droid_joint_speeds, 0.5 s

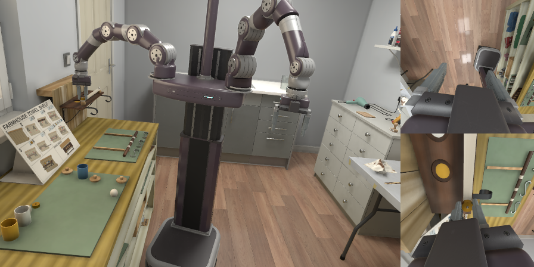R joints 101 62 16 55 0 47 52, -36 -704 261, 0 1 -100, -47 89 1, 25. L joints 39 9 35 97 0 38 -39, 337 414 405, 0 0 -100, 0 -100 0, 94. Torso joints 930. Base. Camera 1365 314 739, -91 -20 -37, -25 96 10

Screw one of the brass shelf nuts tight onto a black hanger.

[0.00, 0.00, 0.00, 0.00, 0.01, 0.00, 0.63, 0.79, 0.00, 0.00, 0.00, 0.00, 0.00, 0.00, 0.00, 0.00, 0.000, 0.000, 0.000, 0.000]
